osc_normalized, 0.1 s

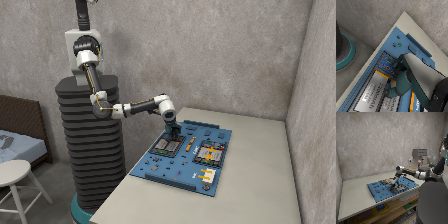R 421 -354 21, -7 -12 -99, 51 85 -14, 36, tips 15 11 113, 15 80 111, 6 44 74, -10 40 65, -22 39 57. Base. Camera 225 -1459 682, 15 90 -40, 99 -16 0

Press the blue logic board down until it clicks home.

[-0.004, 0.000, -0.016, 0.000, 0.000, 0.000, 0.23, 0.000, 0.000, 0.000, 0.004, 0.007, 0.003, 0.000, 0.000, 0.000, 0.000, 0.000, 0.000, 0.000, 0.000, 0.000, 0.000, 0.000, 0.000]
